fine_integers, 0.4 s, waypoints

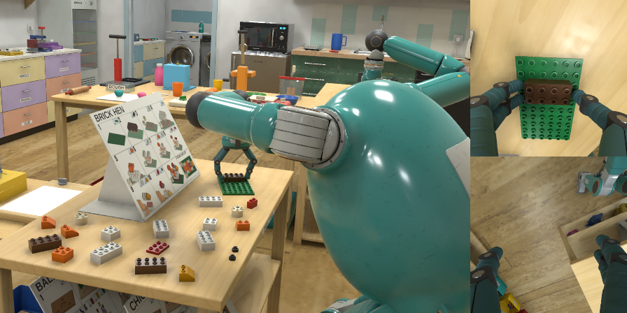R 248 -462 944, 0 1 -100, 0 100 1, 126, tips 0 -75 146, 12 74 147, -12 74 147. L 520 -116 749, 0 1 -100, -70 -71 0, 68, tips 0 42 145, 12 -43 146, -12 -43 146. Base. Camera -402 1117 1251, 58 -77 -28, -79 -61 5
24810,-46160,94364,-9,31383,92,12610,0,-7489,14558,1151,7363,14674,-1151,7363,14674,51959,-11626,74860,-29023,11933,73,6803,0,4220,14457,1151,-4300,14628,-1152,-4287,14607,0,0,0

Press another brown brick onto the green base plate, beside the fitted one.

24805,-46153,94350,-12,31385,91,12610,0,-7487,14560,1151,7360,14675,-1152,7360,14675,50343,-5933,77684,-29077,11804,52,8041,0,4927,14558,1151,-4808,14728,-1152,-4794,14706,-8,6,0
